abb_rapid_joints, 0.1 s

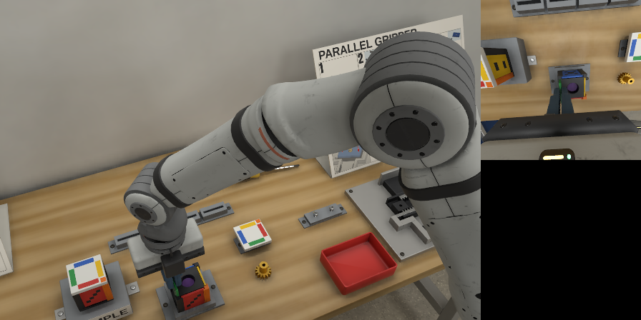R joints -58 27 108 0 45 46, 325 425 882, 0 -1 -100, 21 -98 1, 3. Torso joints 430. Camera -118 400 1584, 70 -15 -69, -21 -98 0
MoveAbsJ [-58.2,26.8,108.2,-0.3,45.2,46.3], vmax, fine, tool0;
g_MoveTo 2.7;
Set_torso [430.0];

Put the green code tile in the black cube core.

MoveAbsJ [-58.2,27.3,108.4,-0.4,44.7,46.4], vmax, fine, tool0;
g_MoveTo 0.0;
